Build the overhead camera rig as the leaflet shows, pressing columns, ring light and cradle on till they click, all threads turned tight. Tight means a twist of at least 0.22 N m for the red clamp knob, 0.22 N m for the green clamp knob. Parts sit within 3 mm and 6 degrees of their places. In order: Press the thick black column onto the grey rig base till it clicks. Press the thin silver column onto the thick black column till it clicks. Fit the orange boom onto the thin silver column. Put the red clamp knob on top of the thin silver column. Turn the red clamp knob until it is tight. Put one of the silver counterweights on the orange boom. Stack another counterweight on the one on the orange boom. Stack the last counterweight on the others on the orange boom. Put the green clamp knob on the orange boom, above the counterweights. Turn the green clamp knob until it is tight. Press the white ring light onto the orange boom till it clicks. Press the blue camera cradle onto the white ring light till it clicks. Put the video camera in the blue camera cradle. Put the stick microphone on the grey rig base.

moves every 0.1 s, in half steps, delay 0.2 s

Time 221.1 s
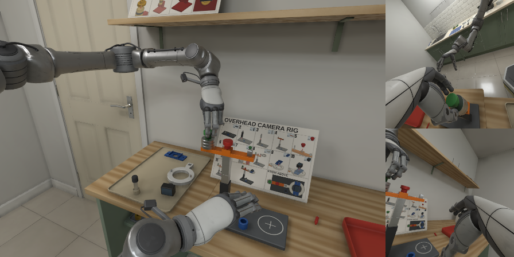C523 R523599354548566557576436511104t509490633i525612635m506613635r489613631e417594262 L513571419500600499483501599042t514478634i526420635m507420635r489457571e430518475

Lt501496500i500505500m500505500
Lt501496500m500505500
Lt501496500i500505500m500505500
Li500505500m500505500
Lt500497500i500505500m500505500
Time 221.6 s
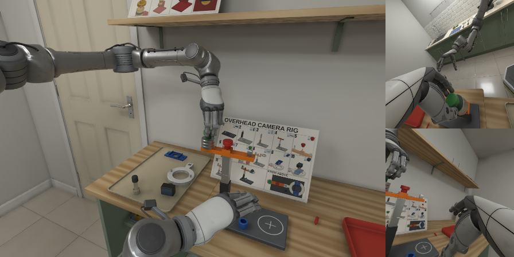C523 R523599354548566557576436511104t509490633i525612635m506613635r489613631e417594262 L513571419500600499483501599031t515473634i526426635m507426635r489457571e430518475

Lt500497500i500501500m500501500
Lt500501500i500501500m500501500
Lt501489497i499506498m499506497r500499499
Lt502478493i498513496m499513495r500500497
Lt503469489i498517495m499516493
Lt503471490r500500497
Lt503471490r500500497
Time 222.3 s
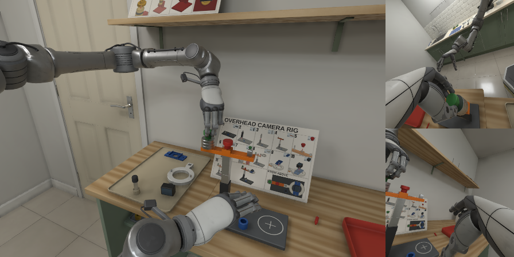C523 R523599354548566557576436511104t509490633i525612635m506613635r489613631e417594262 L513572419500600499483501599025t515470633i526429635m507429635r489457570e430518475

Lt502471490i497516495m499515494r500500497
Lt502471490r500500497
Lt502471489r500499497
Lt502471489m500515494r500499497
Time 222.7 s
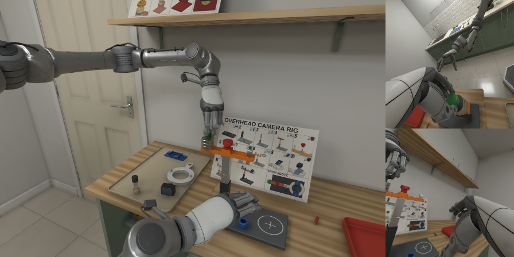C523 R523599354548566557576436511104t509490633i525612635m506613635r489613631e417594262 L513571419500600499483501599024t515470634i526429635m506430635r489457565e430518475

Lt502471489r500499497
Lt502471489
L499498497t502471489r500499498
Lt502471489
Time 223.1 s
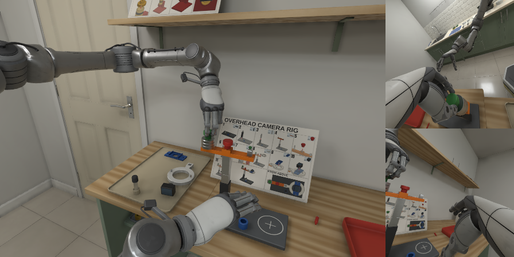C523 R523599354548566557576436511104t509490633i525612635m506613635r489613631e417594262 L513571419500600499484501599024t515470633i526429635m506430635r489455561e430518475

Lt502471489r500498499
Lt502471489
Lt501471489
Lt501471489
L497500497501504498500t501471489e506496496
L497500497501510498500t501471489
L499498497500520500500t501471489
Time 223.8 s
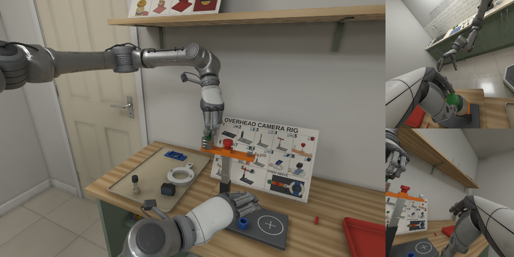C523 R523599354548566557576436511104t509490633i525612635m506613635r489613631e417594262 L513571419500600499484501599024t515470633i526429635m506430635r489453560e430518475

L499498497500528500500t501471489
L499498497500534500500t501471489i498517494m500514494
L497498497500538500500t501471489
L497498497502540501500t500472489
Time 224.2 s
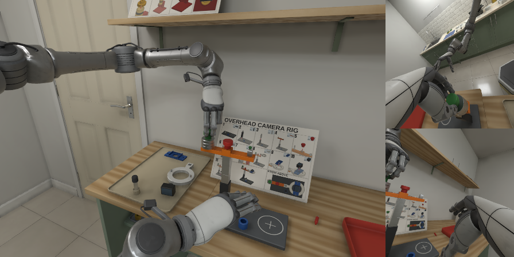C523 R523599354548566557576436511104t509490633i525612635m506613635r489613631e418594262 L513571419500600499503501600024t515469633i525429635m506430635r489453560e434519472

L497498497502540501500t500472489
L497498497500538500500t500472490
L497498497500534500500t500472490i497519494
L494498498503520499500t500472490
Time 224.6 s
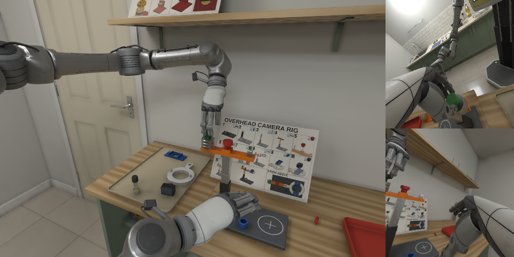C523 R523599354548566557576436511104t509490633i525612635m506613635r489613631e417595262 L513572419500600499529501596024t515469633i526428635m506431635r489453560e440521466

L494498498503508499500t500472490m501512495
Lt500472490
Lt499472490
Lt499478493i499515496m501509496
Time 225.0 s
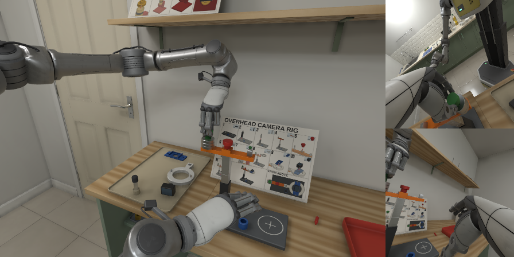C523 R523599354548566557576436511104t509490633i525612635m506613635r489613631e417595262 L514572419500600499537501593024t515469633i525428636m506431635r489453560e442521464

L494498498500500500500t500493498i500505499m500503499
Lt500501500i500499500m499500500
L494498500502500501500m500499500
Li499499500m500499500
Lt500500499i500499500m500499500
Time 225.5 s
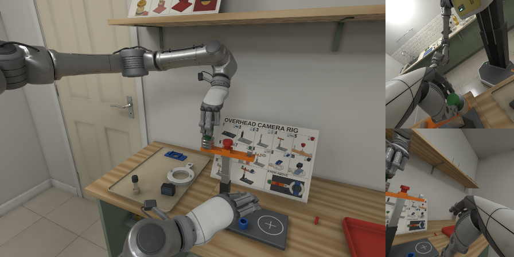C523 R523599354548566557576436511104t509490633i525612635m506613635r489613631e417595262 L513572419500600499536501593028t515472633i525426636m505430635r489453560e442521464

Lt500502500i500497500m500498500
Lt499506500i500494500m501492500r500501503
Lt498509501i500492500m501488500r500501506
Lt499507501i500495500m501490500
Li501498500m501496500r500501506
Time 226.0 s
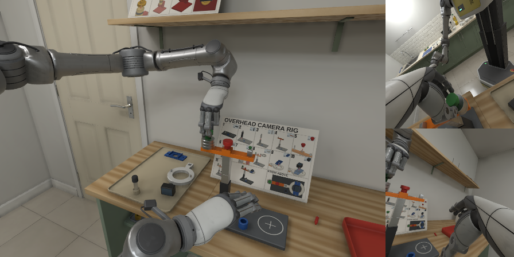C523 R523599354548566557576436511104t509490633i525612635m506613635r489613631e417595262 L513572419500600500536500593040t514477633i525420636m506422635r489454563e442521464

Lr500502505
hold
L497496497r500501502
L498496495r500500501
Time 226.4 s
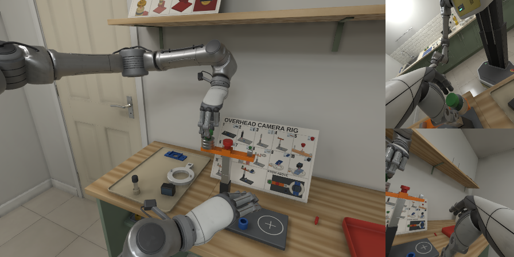C523 R523599354548566557576436511104t509490633i525612635m506613635r489613631e417595262 L513572419500600500536500593047t513481634i526418636m507418635r489456570e442521464

hold
L497498497
hold
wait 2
Le506528489
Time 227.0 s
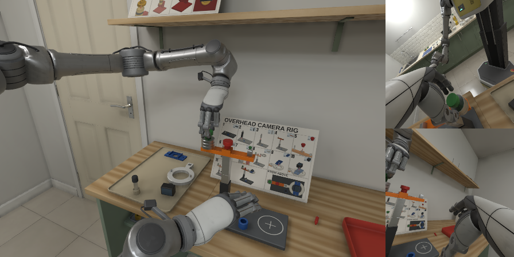C523 R523599354548566557576436511104t509490633i525612635m506613635r489613631e417595262 L513571419500600500536500593047t513481634i526418636m507418635r489456571e442521464

Le505554485
Le507564479
Le509564474
Le510558470
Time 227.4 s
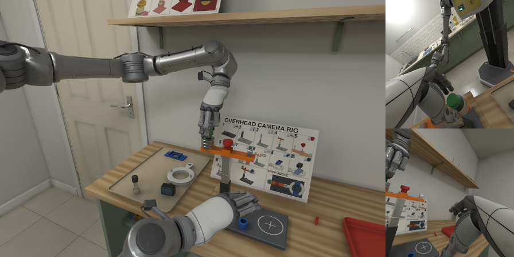C523 R523599354548566557576436511104t509490633i525612635m506613635r489613631e417594262 L513571419500600499536501593047t513481634i526418636m507418635r489456571e442530462

Le512554466
Le512548464
hold
hold
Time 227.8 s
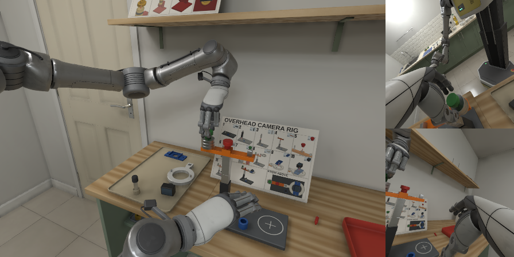C523 R523599354548566557576436511104t509490633i525612635m506613635r489613631e417594262 L513571419500600499536501593047t513481634i526418636m507418635r489456571e443542457

hold
L496472499e508476501
L494448504501496498500e502450520
L486446533504480489500e468450557
